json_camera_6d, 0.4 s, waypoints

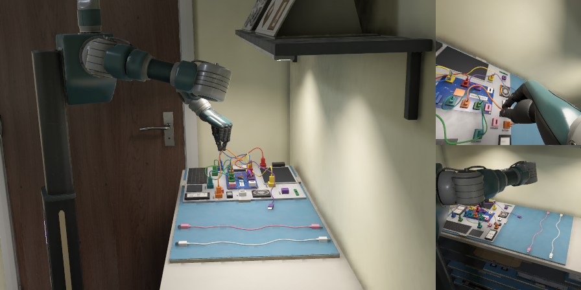R 14 7 1830, 4 98 21, 94 4 -34, 0, tips 18 40 126, 20 52 126, 7 45 63, -10 43 56, -22 42 51. Camera 593, -3 -97 -23
{"arm": {"position": [0.014, 0.007, 1.830], "rotation": [0.337, -0.211, 0.918, 0.941, 0.037, -0.337], "gripper": 0.000, "thumb": [0.018, 0.040, 0.126], "index": [0.020, 0.052, 0.126], "middle": [0.007, 0.045, 0.063], "ring": [-0.010, 0.043, 0.056], "little": [-0.022, 0.042, 0.051]}}

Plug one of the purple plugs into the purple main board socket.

{"arm": {"position": [-0.043, 0.025, 1.852], "rotation": [0.024, -0.220, 0.975, 0.999, -0.029, -0.031], "gripper": 0.000, "thumb": [0.016, 0.057, 0.120], "index": [0.019, 0.037, 0.119], "middle": [0.007, 0.045, 0.062], "ring": [-0.010, 0.043, 0.056], "little": [-0.022, 0.042, 0.051]}}
